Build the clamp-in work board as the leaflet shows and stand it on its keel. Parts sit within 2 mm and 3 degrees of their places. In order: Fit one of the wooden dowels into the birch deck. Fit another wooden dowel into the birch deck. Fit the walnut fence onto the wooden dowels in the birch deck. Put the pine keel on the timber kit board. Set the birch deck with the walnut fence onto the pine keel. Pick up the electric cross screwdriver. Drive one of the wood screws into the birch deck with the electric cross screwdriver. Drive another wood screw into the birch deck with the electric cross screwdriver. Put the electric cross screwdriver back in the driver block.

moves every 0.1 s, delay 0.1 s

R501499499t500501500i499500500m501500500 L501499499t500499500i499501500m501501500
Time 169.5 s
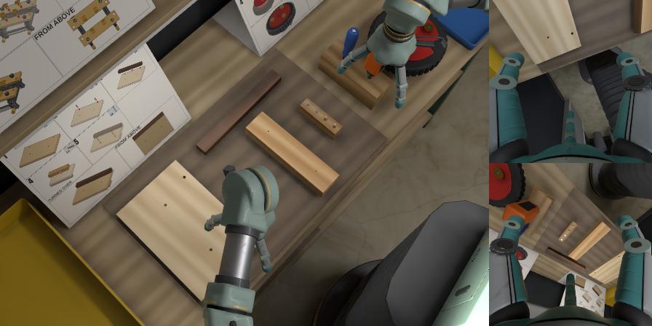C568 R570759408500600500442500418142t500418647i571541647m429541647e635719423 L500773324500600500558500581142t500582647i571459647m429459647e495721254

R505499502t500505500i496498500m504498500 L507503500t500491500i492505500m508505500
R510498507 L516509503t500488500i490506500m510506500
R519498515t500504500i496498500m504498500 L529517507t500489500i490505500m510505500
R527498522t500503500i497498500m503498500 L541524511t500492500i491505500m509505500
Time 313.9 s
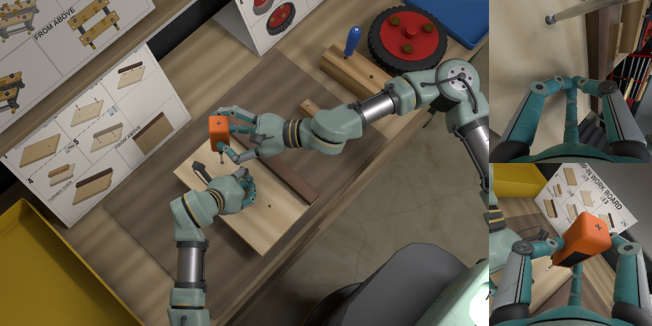C568 R485776377408537512512499599058t500481642i536531648m471534647e604753396 L499816364548571551522434572000t500511645i505499644m492498646e476783264

hold
hold
hold
hold
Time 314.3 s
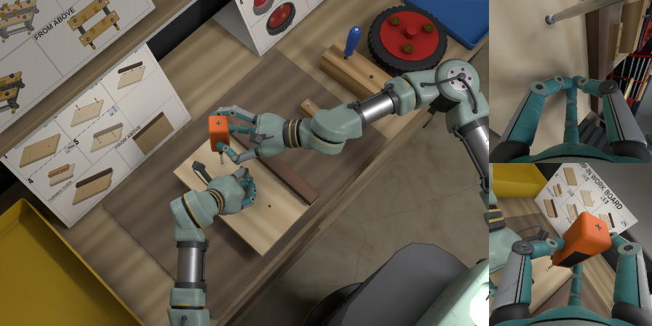C568 R485776377408537512512499599058t500481642i536531648m471534647e604753396 L499816364548571551522434572000t500511645i505499643m492498646e476783264

R500515504499502498500
R500516504
hold
R500516504499503497500
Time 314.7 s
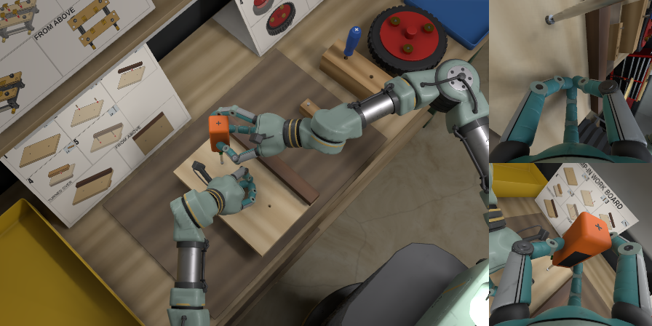C568 R485777377408537511512499599058t500482642i536531648m471534647e604754396 L499816364548571551522434572000t500511645i505499643m492498646e476783264

hold
hold
R499516503
hold
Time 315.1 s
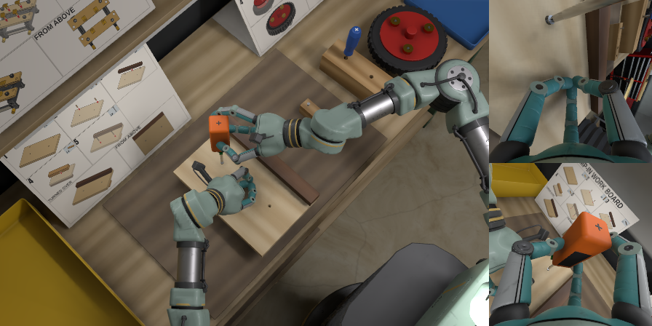C568 R485777377408538512512500599058t500482642i536531648m471535647e604754396 L499816364548571551522434572000t500511645i505499643m492498646e476783264

R499516503
hold
hold
hold
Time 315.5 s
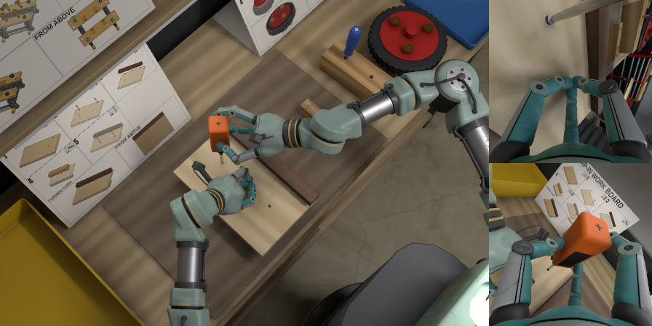C568 R485777377408538512512500599058t500482642i536531648m471535647e604754396 L499816364548571551522434572000t500511645i505499643m492498646e476783264

R500516504499502498500
hold
R500516504
Lm504501498
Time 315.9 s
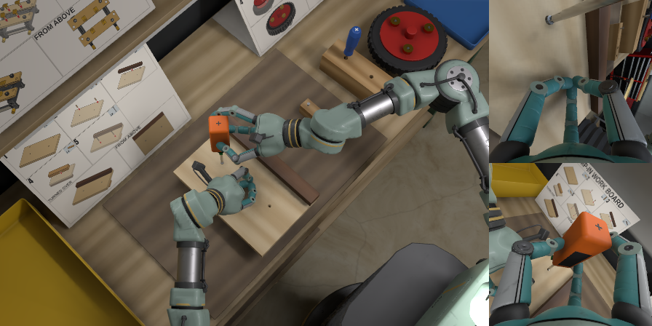C568 R485777377408538511512500599058t500482642i537531648m471535647e604754396 L499816364548571551522434572000t500511645i505499643m492498646e476783264

hold
R500516503499503497500
R500517503
hold
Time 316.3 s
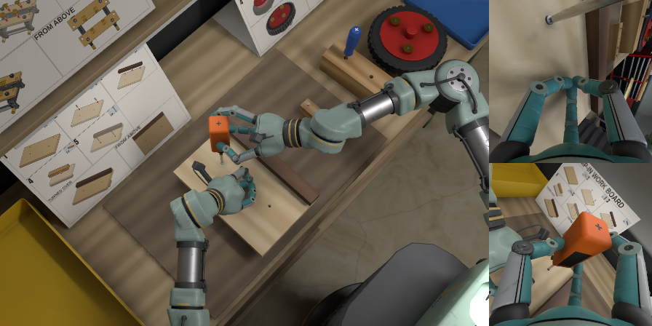C568 R485777377408538511512501599058t500482642i537531648m471535647e604754396 L499816364548571551522434572000t500511645i505499643m492498646e476783264

hold
hold
hold
hold
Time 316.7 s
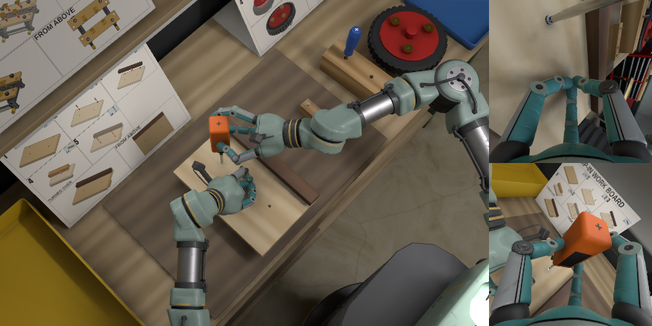C568 R485778377408538511512501599058t500482642i537531648m471535647e604754396 L499816364548571551522434572000t500511645i505499643m492498646e476783264

hold
R499517504
hold
hold
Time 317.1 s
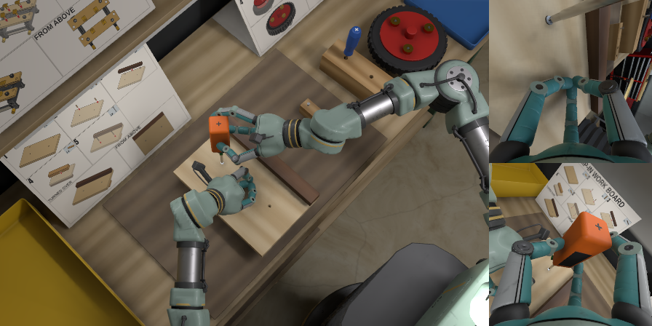C568 R485778377408538511512501599058t500482642i537531648m471535647e604754396 L499816364548571551522434572000t500511645i505499643m492498646e476783264

Lt500498500m503501499
hold
R500516503
Lt500498499
